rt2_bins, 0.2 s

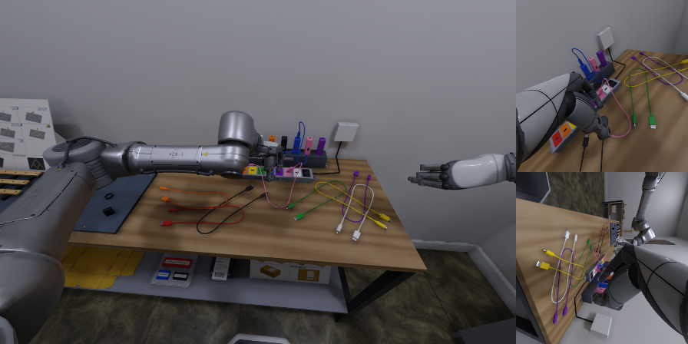R 551 -424 185, 71 24 -66, -32 95 0, 15, tips 15 28 134, 16 72 135, 7 48 80, -11 44 71. L 580 -19 141, -8 -19 -98, -90 43 -1, 8, tips 17 -34 122, 18 -69 124, 7 -47 80, -11 -43 71. Base. Head 4 42. Camera 138 4 555, 74 6 -67, 7 -100 0

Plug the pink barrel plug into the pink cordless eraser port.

0 128 114 130 129 128 130 217 128 128 128 128 128 128 128 128 128 128 128 128 121 129 95 148 118 112 236 128 127 128 128 128 128 128 128 128 128 128 128 128 128 128 128 128
